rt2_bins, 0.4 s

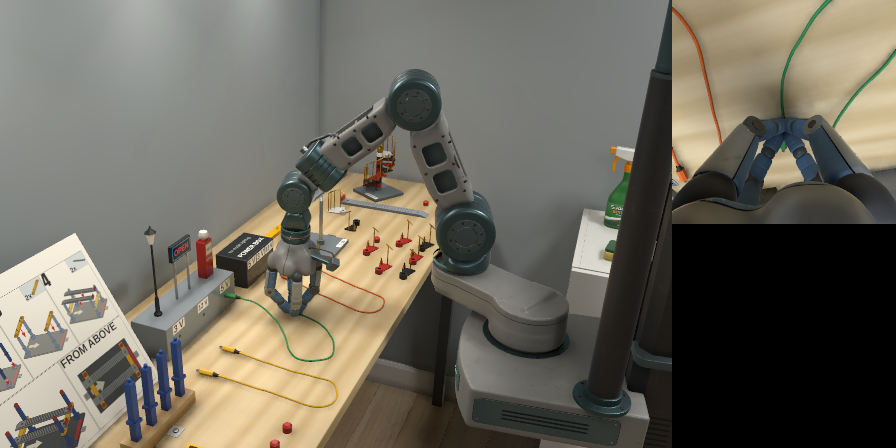R 529 -54 20, 3 -1 -100, 92 39 3, 3, tips 0 -8 159, 10 0 159, 0 14 156, -14 0 156. Base. Camera 145 1154 780, 22 -89 -41, -97 -25 2

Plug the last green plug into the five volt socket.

0 129 128 130 128 128 128 255 128 129 127 126 128 126 128 126 126 129 128 126 128 128 128
